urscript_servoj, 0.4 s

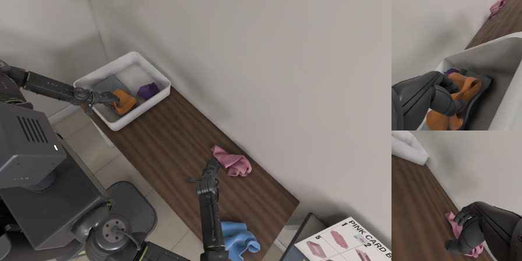R joints 57 72 -78 120 43 -38 41, 494 -237 931, 15 7 -99, 90 41 17, 40, tips 12 13 104, 18 65 105, 3 65 105, -11 65 102, -24 68 92. L joints 63 92 -110 118 -26 -16 97, 400 369 854, 26 0 -97, -91 34 -25, 8, tips 16 -31 103, 18 -52 105, 4 -51 104, -11 -48 102, -23 -49 92. Torso joints 757. Base. Camera 188 -304 1828, 40 24 -89, 70 -70 13
servoj([0.9942, 1.2626, -1.3575, 2.0915, 0.7425, -0.6564, 0.7121]) # right
rq_move(130) # right
set_thumb([0.012, 0.013, 0.104]) # right
set_index([0.018, 0.065, 0.105]) # right
set_middle([0.003, 0.065, 0.105]) # right
set_ring([-0.011, 0.065, 0.102]) # right
set_little([-0.024, 0.068, 0.092]) # right
servoj([1.0944, 1.6035, -1.9114, 2.0626, -0.4602, -0.2784, 1.6999]) # left
rq_move(230) # left
set_thumb([0.016, -0.031, 0.103]) # left
set_index([0.018, -0.052, 0.105]) # left
set_middle([0.004, -0.051, 0.104]) # left
set_ring([-0.011, -0.048, 0.102]) # left
set_little([-0.023, -0.049, 0.092]) # left
set_torso([0.757])
set_base([0.000, 0.000, 0.0000])

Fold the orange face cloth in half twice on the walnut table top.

set_ring([-0.011, 0.066, 0.103]) # right
set_little([-0.023, 0.067, 0.091]) # right
servoj([1.0915, 1.6385, -1.8390, 2.1001, -0.2634, -0.2672, 1.5093]) # left
rq_move(253) # left
set_thumb([0.014, -0.041, 0.100]) # left
set_index([0.017, -0.046, 0.103]) # left
set_middle([0.004, -0.049, 0.103]) # left
